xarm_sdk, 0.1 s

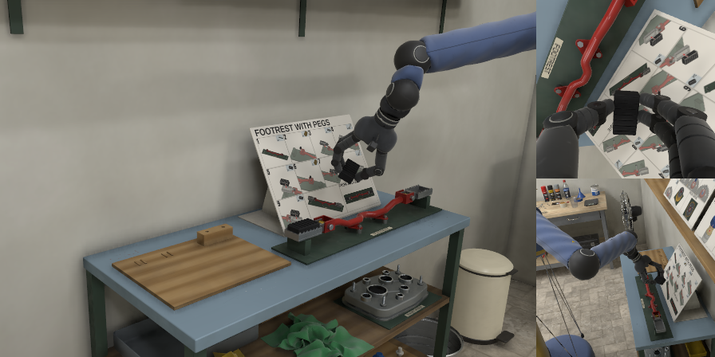R 694 -490 991, 51 -21 -84, 86 24 46, 35, tips 0 -28 176, 15 29 178, -15 29 178. Camera 231 864 1370, 45 -85 -28, -88 -48 3
arm.set_servo_cartesian([694.0, -490.2, 990.7, 151.2, 17.3, 96.3])
arm.set_gripper_position(194)
arm.move_thumb(0.0, -28.1, 176.4)
arm.move_index(15.2, 29.2, 177.8)
arm.move_middle(-15.2, 29.1, 177.8)

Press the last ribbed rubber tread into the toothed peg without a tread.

arm.set_servo_cartesian([663.5, -543.3, 991.1, 150.8, 16.1, 88.7])
arm.set_gripper_position(111)
arm.move_thumb(0.0, -16.4, 172.6)
arm.move_index(15.2, 20.1, 175.7)
arm.move_middle(-15.2, 20.1, 175.2)
